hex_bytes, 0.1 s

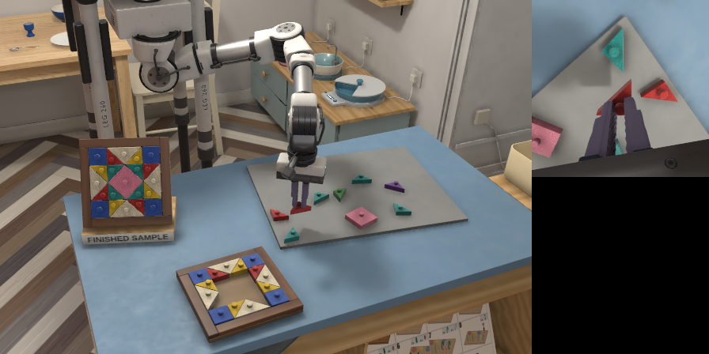R 92 851 1205, 0 100 1, -98 -1 20, 11. Base. Camera 936, 1 54 84, 100 -1 0

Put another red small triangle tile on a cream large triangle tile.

9678017FC7F97FA92BFFF800800800
